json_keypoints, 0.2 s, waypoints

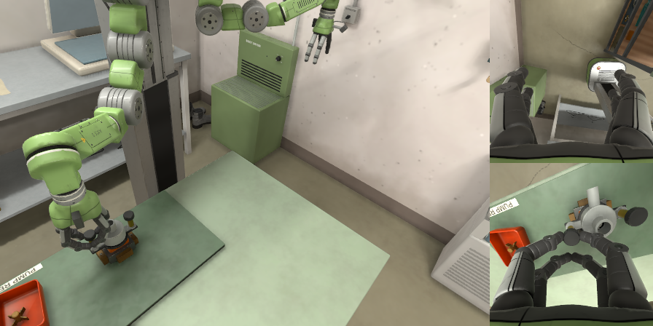R 294 -594 128, 0 0 -100, 48 87 0, 20, tips 19 -17 146, 18 19 146, -18 6 142, -18 -6 142. L 418 473 287, 0 0 -100, 0 -100 0, 126, tips 18 74 147, 18 -74 147, -18 -74 147, -18 74 147. Base. Camera 775 -781 745, -35 67 -65, 85 52 8
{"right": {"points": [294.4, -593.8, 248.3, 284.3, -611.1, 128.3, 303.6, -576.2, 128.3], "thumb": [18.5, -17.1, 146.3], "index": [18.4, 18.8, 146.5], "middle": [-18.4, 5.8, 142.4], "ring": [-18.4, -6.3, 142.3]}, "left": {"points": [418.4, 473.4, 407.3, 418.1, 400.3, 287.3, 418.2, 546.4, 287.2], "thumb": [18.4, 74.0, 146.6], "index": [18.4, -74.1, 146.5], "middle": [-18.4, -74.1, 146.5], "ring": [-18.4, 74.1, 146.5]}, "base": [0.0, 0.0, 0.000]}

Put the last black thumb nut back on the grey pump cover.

{"right": {"points": [293.7, -595.6, 242.6, 286.3, -605.9, 122.7, 300.1, -585.0, 122.6], "thumb": [18.5, -3.2, 140.1], "index": [18.4, -1.6, 138.9], "middle": [-18.4, -0.3, 139.7], "ring": [-18.4, -0.1, 139.6]}, "left": {"points": [418.0, 473.5, 407.3, 417.8, 400.3, 287.4, 417.9, 546.4, 287.3]}, "base": [0.0, -0.1, 0.000]}
